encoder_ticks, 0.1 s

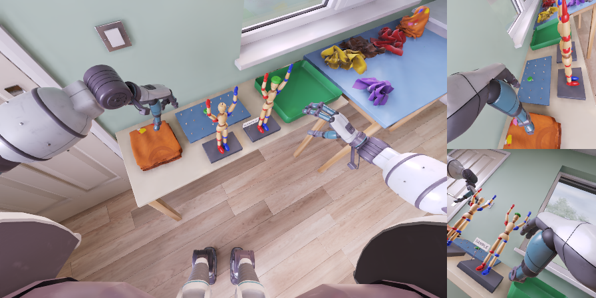R joints 12 62 -32 87 8 48 44, 580 -360 892, 56 65 -51, 34 39 86, 100, tips 22 -2 153, 34 118 154, 9 118 154. L joints 39 61 -44 124 47 -62 27, 558 224 959, 0 0 -100, -89 46 0, 71, tips 21 5 153, 22 -119 156, 8 -54 93. Torso joints 556. Base. Camera 109 1 1518, 48 0 -88, 1 -100 0
2186,2750,1678,3038,2143,2596,2551,100,22,-2,153,34,118,154,9,118,154,2487,2737,1550,3460,2584,1346,2353,71,21,5,153,22,-119,156,8,-54,93,556,0,0,2048

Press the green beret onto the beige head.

2186,2750,1679,3039,2144,2597,2551,99,22,-1,153,34,118,154,9,117,154,2507,2662,1525,3385,2549,1346,2329,61,21,-2,153,22,-112,155,9,-55,93,556,0,0,2048
